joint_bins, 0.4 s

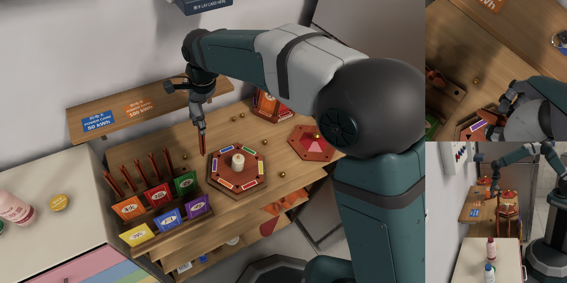R joints 46 30 84 65 14, 436 -353 211, -30 51 -81, 41 -70 -59, 6, tips 17 48 121, 23 70 97, 4 69 103. Torso joints 576. Base. Camera 317 54 730, 13 -58 -80, -98 -20 -1

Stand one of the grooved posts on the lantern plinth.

162 106 154 117 132 0 128 128 128 128 128 128 128 128 128 128 128 128 128
